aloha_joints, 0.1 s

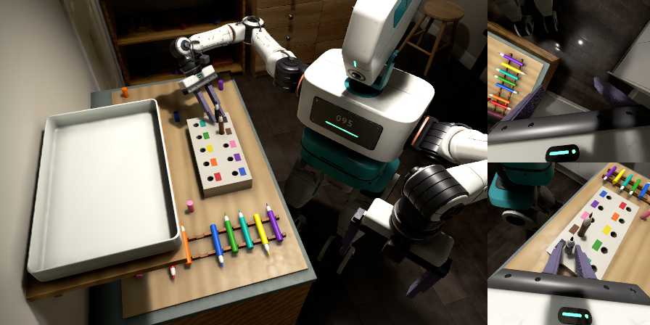R joints 95 125 -87 113 -52 99 -89, 196 -430 79, 7 61 -79, 99 -13 0, 31. L joints 141 30 -125 70 -48 101 -150, 492 246 281, 0 0 -100, 0 100 0, 128. Torso joints 233. Base. Camera 865 202 929, -51 -39 -77, -61 79 0
[2.467, 0.516, -2.183, 1.214, -0.844, 1.768, -2.612, 1.00, 1.651, 2.180, -1.518, 1.976, -0.902, 1.722, -1.553, 0.24, 0.233, 0.000, 0.000, 0.000]

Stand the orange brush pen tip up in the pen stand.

[2.467, 0.516, -2.183, 1.214, -0.844, 1.768, -2.612, 1.00, 1.645, 2.167, -1.468, 1.938, -0.881, 1.770, -1.545, 0.24, 0.233, 0.000, 0.000, 0.000]
